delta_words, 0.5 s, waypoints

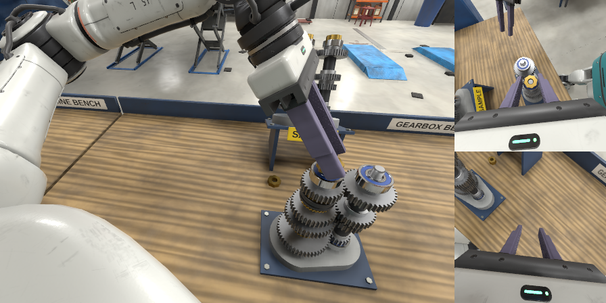R 470 311 203, -19 89 41, 90 0 43, 46. L 151 207 232, 55 80 -24, -39 0 -92, 42. Base. Head 40 40. Camera 456, 0 65 76, 100 0 0

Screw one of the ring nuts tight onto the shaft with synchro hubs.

R right 0 L left 1 down 4 away 1 tipaway 13 tipleft 30 B500500500
